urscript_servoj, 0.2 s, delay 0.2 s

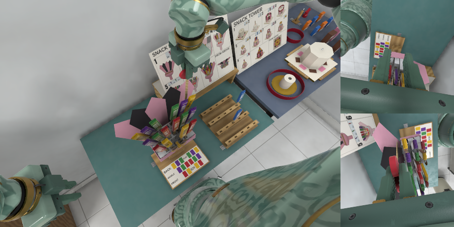R joints 107 29 -100 97 -110 103 125, 451 -112 471, 1 0 -100, -100 0 -1, 8. L joints 101 76 -97 122 131 -100 -14, 359 312 437, 1 -18 -98, 100 -1 1, 22. Torso joints 497. Base. Camera 190 105 905, 38 -21 -90, -58 -82 -5
servoj([1.8705, 0.4989, -1.7474, 1.6933, -1.9136, 1.8061, 2.1740]) # right
rq_move(237) # right
servoj([1.7629, 1.3233, -1.6844, 2.1289, 2.2804, -1.7398, -0.2497]) # left
rq_move(205) # left
set_torso([0.497])
set_base([0.000, 0.000, 0.0000])

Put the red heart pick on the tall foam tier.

servoj([1.8391, 0.2289, -1.7099, 1.5256, -1.9046, 1.8001, 2.2826]) # right
rq_move(235) # right
servoj([1.7661, 1.3239, -1.6832, 2.1300, 2.2847, -1.7429, -0.2472]) # left
set_torso([0.496])
set_base([0.000, 0.000, 0.0003])
